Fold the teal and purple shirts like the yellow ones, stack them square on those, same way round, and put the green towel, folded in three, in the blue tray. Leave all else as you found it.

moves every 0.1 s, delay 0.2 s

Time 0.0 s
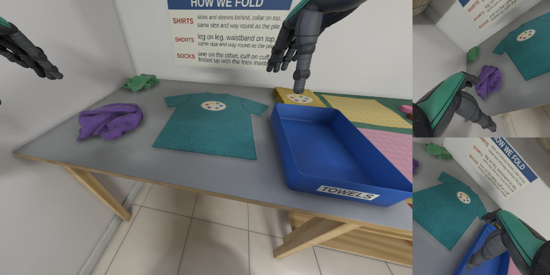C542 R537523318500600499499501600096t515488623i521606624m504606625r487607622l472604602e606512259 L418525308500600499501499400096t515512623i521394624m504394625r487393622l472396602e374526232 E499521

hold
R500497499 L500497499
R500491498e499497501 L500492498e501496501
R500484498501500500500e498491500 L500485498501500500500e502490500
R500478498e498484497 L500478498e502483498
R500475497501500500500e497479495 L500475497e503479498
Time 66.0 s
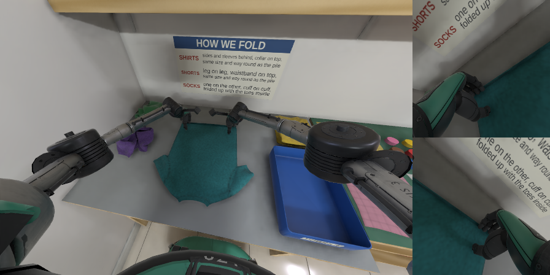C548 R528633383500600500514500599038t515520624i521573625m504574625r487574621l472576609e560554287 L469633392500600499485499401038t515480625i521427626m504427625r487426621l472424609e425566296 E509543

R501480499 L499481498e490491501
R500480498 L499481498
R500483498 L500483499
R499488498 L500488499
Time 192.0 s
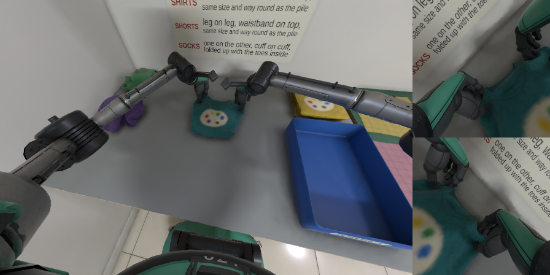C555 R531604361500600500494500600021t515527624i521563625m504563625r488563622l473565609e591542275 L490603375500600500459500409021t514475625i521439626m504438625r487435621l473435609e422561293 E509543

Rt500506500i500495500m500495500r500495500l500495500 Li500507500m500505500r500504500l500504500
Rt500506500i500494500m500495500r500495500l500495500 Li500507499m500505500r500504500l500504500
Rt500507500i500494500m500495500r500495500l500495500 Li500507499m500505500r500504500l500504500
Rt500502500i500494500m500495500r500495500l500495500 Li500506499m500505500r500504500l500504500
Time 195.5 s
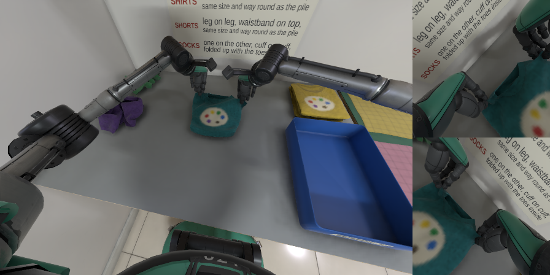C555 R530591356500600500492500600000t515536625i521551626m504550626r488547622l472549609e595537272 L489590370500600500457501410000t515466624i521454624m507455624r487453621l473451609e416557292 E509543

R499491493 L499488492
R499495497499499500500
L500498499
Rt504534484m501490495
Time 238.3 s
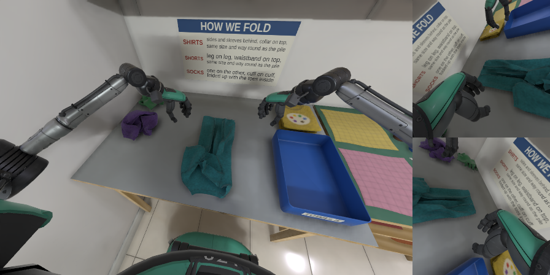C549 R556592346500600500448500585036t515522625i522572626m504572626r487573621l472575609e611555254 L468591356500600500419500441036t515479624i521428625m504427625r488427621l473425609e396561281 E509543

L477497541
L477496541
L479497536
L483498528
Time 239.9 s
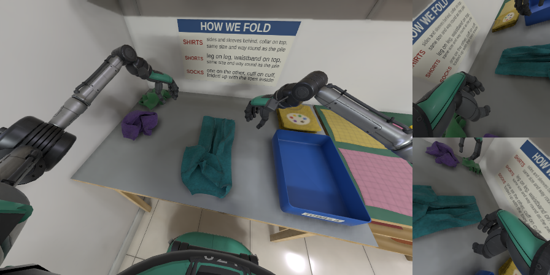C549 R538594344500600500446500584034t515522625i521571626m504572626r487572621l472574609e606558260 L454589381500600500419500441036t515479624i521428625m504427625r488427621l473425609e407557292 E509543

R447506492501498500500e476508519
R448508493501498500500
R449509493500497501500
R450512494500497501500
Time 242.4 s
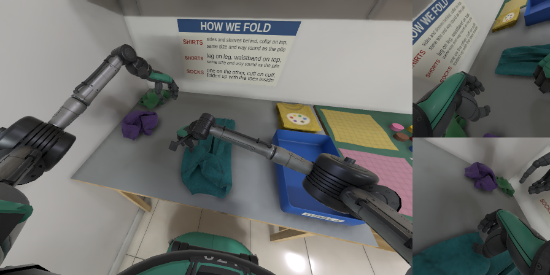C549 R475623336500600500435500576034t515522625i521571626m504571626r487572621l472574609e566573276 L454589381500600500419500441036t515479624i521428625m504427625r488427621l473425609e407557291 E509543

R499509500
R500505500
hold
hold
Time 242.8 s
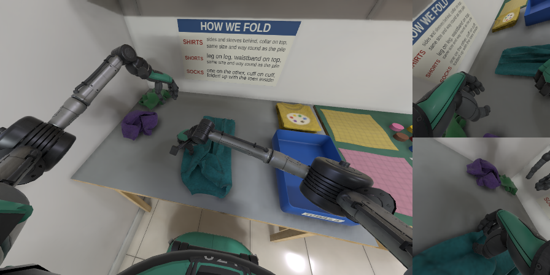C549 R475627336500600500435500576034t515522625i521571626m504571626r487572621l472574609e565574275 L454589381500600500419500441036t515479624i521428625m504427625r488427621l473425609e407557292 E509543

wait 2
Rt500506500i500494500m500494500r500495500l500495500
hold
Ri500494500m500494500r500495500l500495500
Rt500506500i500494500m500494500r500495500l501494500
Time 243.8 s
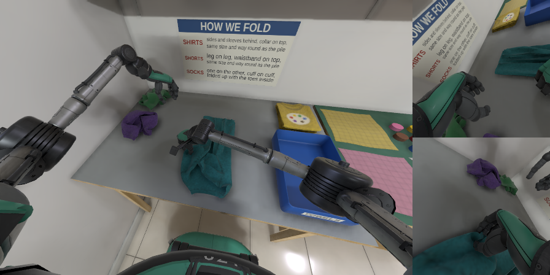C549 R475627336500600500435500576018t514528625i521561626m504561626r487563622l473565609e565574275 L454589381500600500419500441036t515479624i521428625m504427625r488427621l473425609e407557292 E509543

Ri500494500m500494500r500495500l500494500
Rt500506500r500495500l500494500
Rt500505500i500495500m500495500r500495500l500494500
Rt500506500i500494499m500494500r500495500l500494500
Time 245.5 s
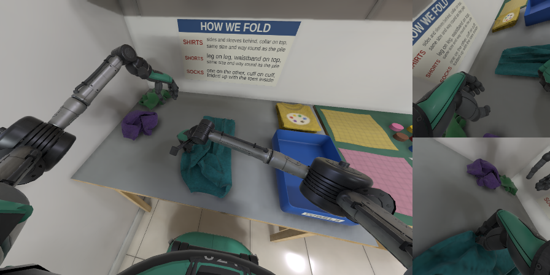C549 R475627336500600500434500575000t514539625i521549625m502548626r487547622l472549610e565574275 L454589381500600500419500441036t515479624i521428625m504427625r488427621l473425609e407557292 E509543

R498475495500495500500
R498470493500492500500
R499468491500489500500e508485508
R500468489500488499500 L500500500
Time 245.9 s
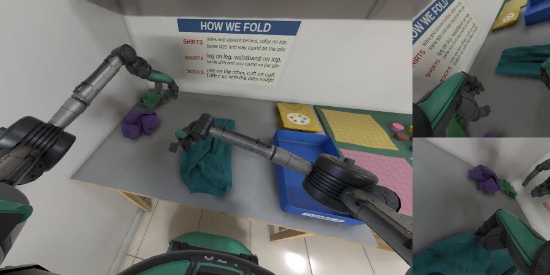C549 R474618334500600500429499571000t514539625i521549625m502548626r487547622l472549610e567571277 L454589381500600500419500441036t515479624i521428625m504427625r488427621l473425609e407557291 E509543

R501469489500488499500
R501472488500488500500
R501477487499488500500
R503485488499488500500
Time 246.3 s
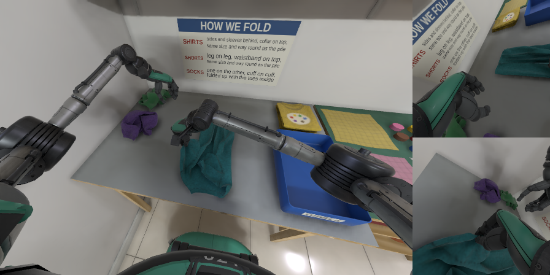C549 R474606330500600501418500558000t514539625i521549625m502548626r487547622l472549610e570565279 L454589381500600500419500441036t515479624i521428625m504427625r488427621l473425609e407557291 E509543

R506492489500488500500
R512498488500489500500
R518501486500489500500
R525502485499489500500
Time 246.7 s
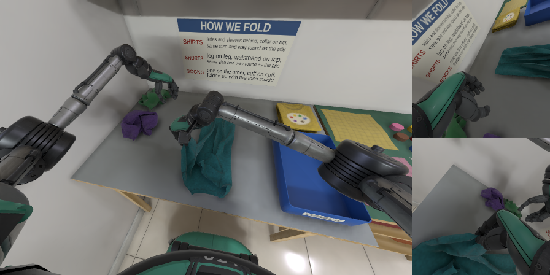C549 R477602325500600501410500544000t514539625i521549625m502548626r487547622l472549610e574564278 L454589381500600500419500441036t515479624i521428625m504427625r488427621l473425609e407557291 E509543

R528502485499489500500
R529502487499489500500
R527503489500489500500
R524507491500491499500
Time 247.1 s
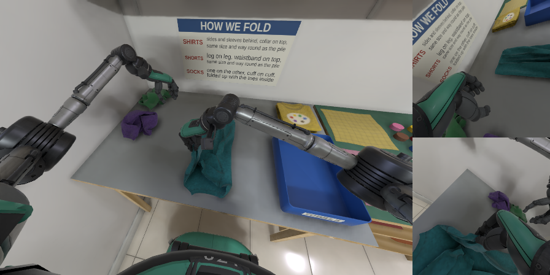C549 R487602319500600501404499530000t514539625i521549625m502548626r487547622l472549610e584565274 L454589381500600500419500441036t515479624i521428625m504427625r488427621l473425609e407557291 E509543

R521511492499492499500
R519515493499493499500
R518519494500493500500e513502489
R518522493500493500500
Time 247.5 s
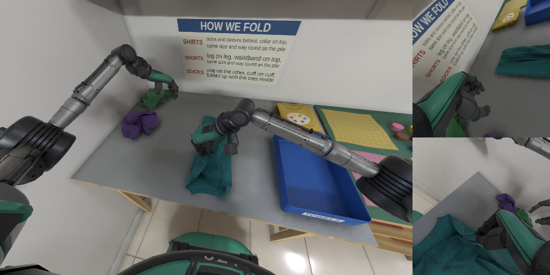C549 R496606316500600500402500518000t514539625i521549625m502548626r487547622l472549610e591565269 L454589381500600500419500441036t515479624i521428625m504427625r488427621l473425609e407557291 E509543

R518523494499493500500
R514519495499495500500
R510513497500496500500
R506506498
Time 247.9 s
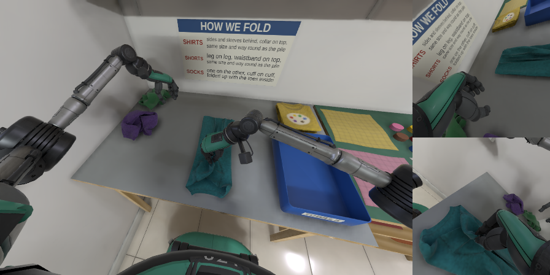C549 R502615313500600500400500509000t514539625i521549625m502548626r487547622l472549610e595567265 L454589381500600500419500441036t515479624i521428625m504427625r488427621l473425609e407557292 E509543

hold
hold
hold
hold
R500502500
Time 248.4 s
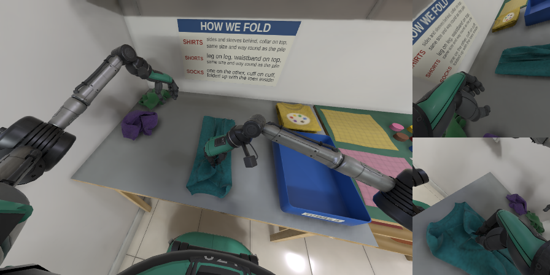C549 R504617313500600500400500507000t514539625i521550625m502548626r487547622l472549610e596568264 L454589381500600500419500441036t515479624i521428625m504427625r488427621l473425609e407557291 E509543

R500505500
R501509500
R501511500
R501513500
R500512500
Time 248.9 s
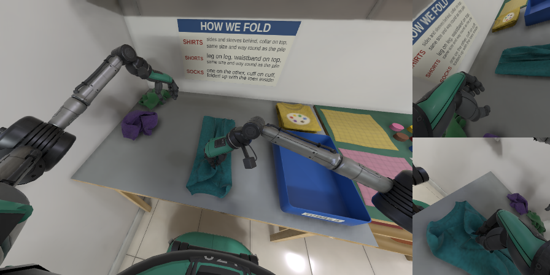C549 R504620313500600500400500507000t514539625i521550625m502548626r487547622l472549610e595569263 L454589381500600500419500441036t515479624i521428625m504427625r488427621l473425609e407557291 E509543

R501510500
R501507499
R501504499
hold
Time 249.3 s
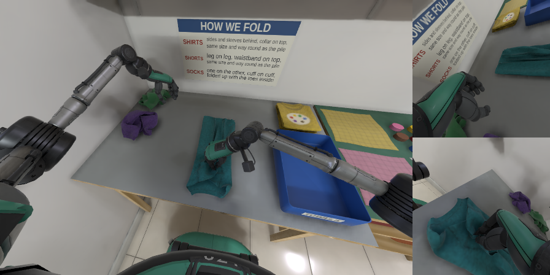C549 R505624313500600500400500507000t514539625i521550625m502548626r487547622l472549610e595570263 L454589381500600500419500441036t515479624i521428625m504427625r488427621l473425609e407557291 E509543

R500500500
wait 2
Rt505531486i498484493m503493496r500502500l500502500
Rt503512494i499499498m502504499r499511501l498511501
Rt501490499i500516500m501519500r499518501l499522501
Rt501482499i500521500m501522499r500519500l500523500
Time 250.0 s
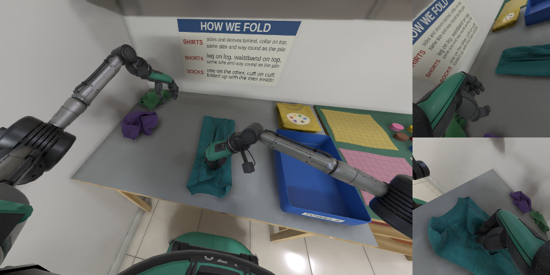C549 R505625313500600500400500507000t514539625i521550625m503549626r487548622l472550610e595570262 L454589381500600500419500441036t515479624i521428625m504427625r488427621l473425609e407557291 E509543

Rt501479500i500522498m501520499l502515499
Rt500487501i500514499m500510500r501509499
Rt500496500i500505500m500503500r500506500l501502499
Ri500500501r500504500
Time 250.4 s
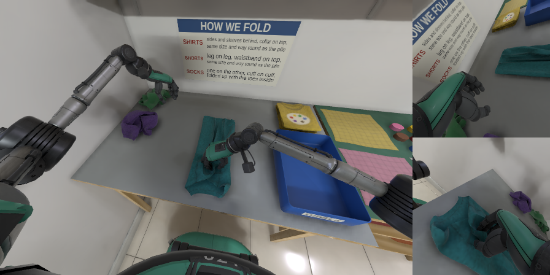C549 R505625313500600500400500507034t515523624i521571625m504572625r487568622l472573610e595570262 L454589381500600500419500441036t515479624i521428625m504427625r488427621l473425609e407557291 E509543

Rt500501500m500499500
Rl500501500
R503499500
R508497499
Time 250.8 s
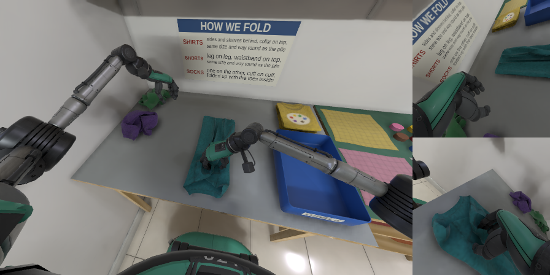C549 R505625313500600500400500507036t515521624i521572626m504573625r487573622l473574609e595570262 L454589381500600500419500441036t515479624i521428625m504427625r488427621l473425609e407557291 E509543

R515493498500502500500
R520488497500506500500
R523481499500510500500
R522475503500514500500
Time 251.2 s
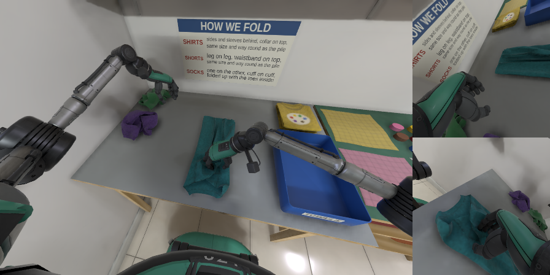C549 R510622312500600500401500511036t515521624i521572626m504572625r487573622l472575609e599569260 L454589381500600500419500441036t515479624i521428625m504427625r488427621l473425609e407557291 E509543

R519475506500516500500
R516478508500516500500
R513484508499516500500e511489495
R512488509500517500500
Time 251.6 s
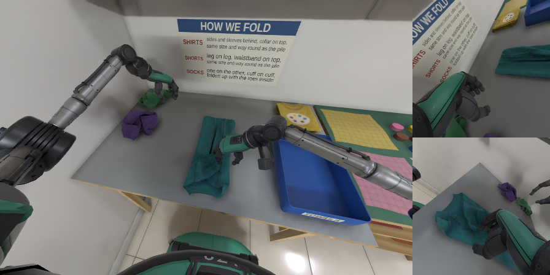C549 R518613314500600501405500531036t515521624i521572626m504572625r487573622l472575609e606564255 L454589381500600500419500441036t515479624i521428625m504427625r488427621l473425609e407557292 E509543

R511491509500517500500
R510492510500517500500
R509493511500517500500
R509494511500517500500
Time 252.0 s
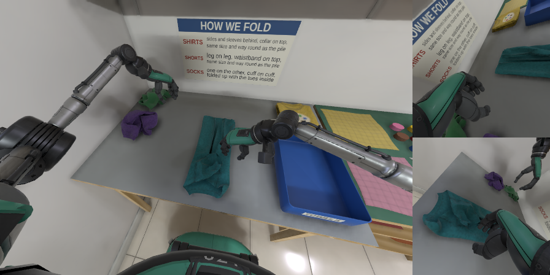C549 R522608318500600500415500552036t515521624i521572626m504572625r487573622l472575609e609562253 L454589381500600500419500441036t515479624i521428625m504427625r488427621l473425609e407557291 E509543

R509494512500517500500
R508494512500517500500
R508494512500517500500
R508495512500517500500
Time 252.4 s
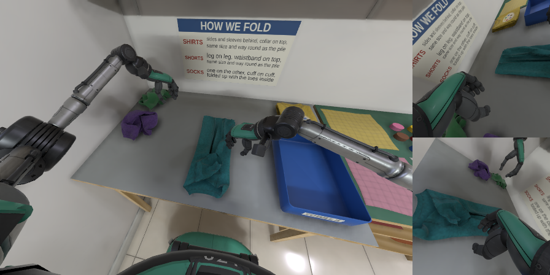C549 R526606323500600500430500571036t515521624i521572626m504572625r487573622l472575609e609561253 L454589381500600500419500441036t515479624i521428625m504427625r488427621l473425609e407557291 E509543

R508495511500515500500
R506496509500512500500
R504497505501507500500
R502498502501503500500
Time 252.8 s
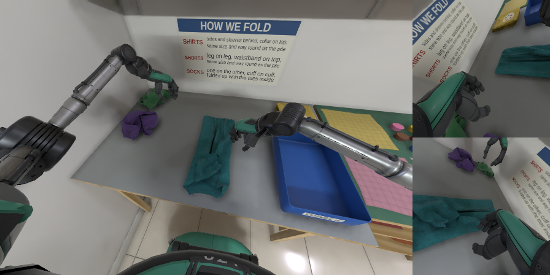C549 R529604327500600500446500584036t515521624i521572626m504572625r487573622l473575609e608562254 L454589381500600500419500441036t515479624i521428625m504427625r488427621l473425609e407557291 E509543

hold
R500500500
hold
R500500499 L500500498
R498500496 L502502491
R497501493500501500500 L505504481e484503487
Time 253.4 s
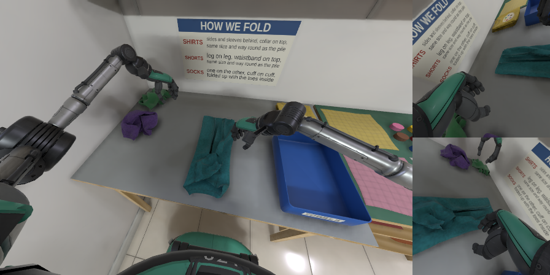C549 R529604328500600501448499586036t515521624i521572626m504572625r487573622l472575609e608562253 L454589380500600500419500441036t515479624i521428625m504427625r488427621l473425609e407557291 E509543

R494501488 L508507468500499500500
R493501485 L511508458500498500500
R492501484 L512510452
R492501484500501500500 L512509451500499500500
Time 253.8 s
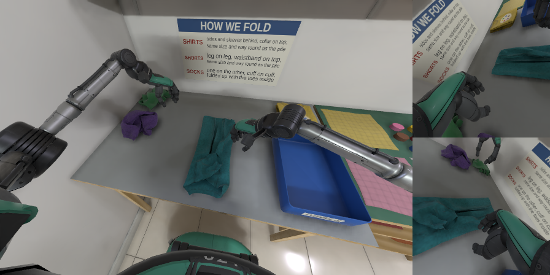C549 R528605325500600501449499586036t515521624i521572626m504572625r487573622l472575609e609563252 L456591371500600500420500441036t515479624i521428625m504427625r488427621l473425609e399559284 E509543

R492502484 L512510452500499499500
R492502484499501500500 L513510452500498499500
R492502483499501500500 L513511453
R491502483 L513511453499499500500
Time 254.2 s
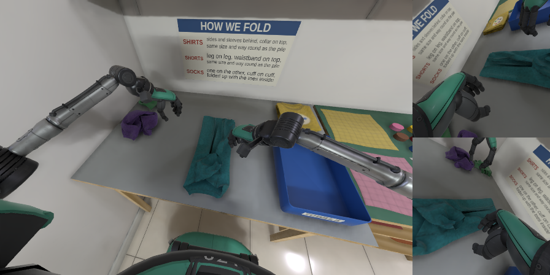C549 R525605318500600501450499587036t515521624i521572626m504572625r487573622l472575609e609564251 L462595352500600501421500439036t515479624i521428625m504427625r488427621l473425609e388559273 E509543

R491503482500501500500e500501498 L512513454499499500500
R490504481 L513514455
R490505480 L513516456500499499500
R489509478501500500500 L513518456500498499500
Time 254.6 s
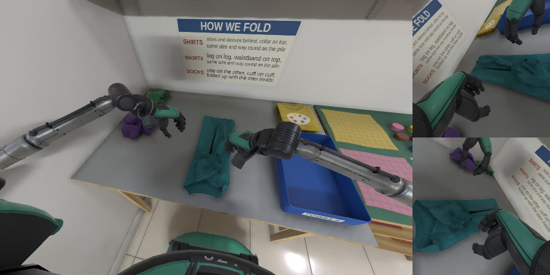C549 R521606312500600500451500587036t515521624i521572626m504572625r487573622l473575609e609565250 L467600333500600501422500438036t515479624i521428625m504427625r488427621l473425609e382556265 E509543

R489512477 L513521457500498499500
R488516475501500501500 L513523458501499499500
R487519474501500501500 L513525458501499499500
R487519475501500501500 L513525459501499499500
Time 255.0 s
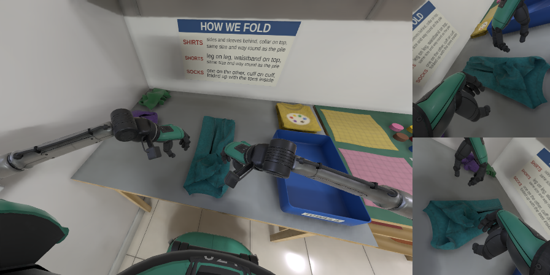C549 R517610303500600502452498587036t515521624i521572626m504572625r487573622l472575609e608569247 L472608316501600501423502436036t515479624i521428625m504427625r488427621l473425609e379555258 E509543

R489515479 L511520466500499499500
R493511485 L509514476500499499500
R496506492 L505507487
R499502497500500500500 L502503495
